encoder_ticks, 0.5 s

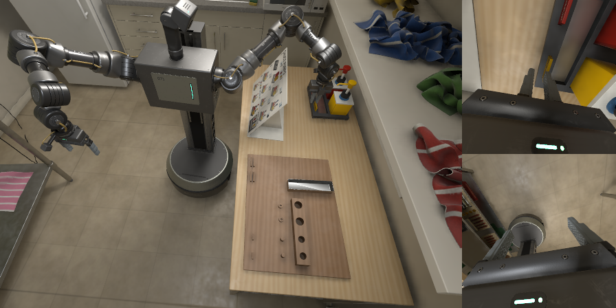R joints 136 33 -127 103 -73 35 152, 511 -300 155, 0 0 -100, 0 -100 0, 110. L joints 53 146 -83 103 -68 26 59, -50 707 78, 0 1 -100, -9 100 1, 20. Torso joints 612. Base. Camera 939 378 949, -54 -7 -84, -16 99 2
3600,2422,598,3214,1214,2444,3778,110,2653,3712,1109,3215,1274,2338,2714,20,612,0,0,2048

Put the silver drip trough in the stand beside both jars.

3600,2422,598,3214,1214,2444,3778,110,2653,3716,1112,3222,1272,2340,2717,20,612,0,0,2051
